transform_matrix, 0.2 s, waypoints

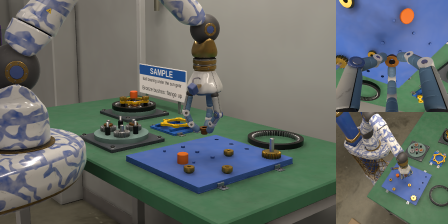R 497 -153 915, 1 0 -100, 5 100 0, 22, tips 0 -19 146, 17 9 146, -17 9 146. Base. Camera -350 -1003 1223, 63 74 -22, 76 -65 0
matrix: -0.999 0.048 0.015 0.497 0.048 0.999 -0.001 -0.153 -0.015 0.000 -1.000 0.915; gripper: 0.022; thumb: 0.000 -0.019 0.146; index: 0.017 0.009 0.146; middle: -0.017 0.009 0.146
base: 0.000 0.000 0.000

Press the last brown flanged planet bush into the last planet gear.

matrix: -0.999 0.047 0.009 0.482 0.047 0.999 0.004 -0.101 -0.008 0.005 -1.000 0.920; gripper: 0.008; thumb: 0.000 -0.007 0.141; index: 0.001 0.000 0.137; middle: -0.001 0.001 0.138
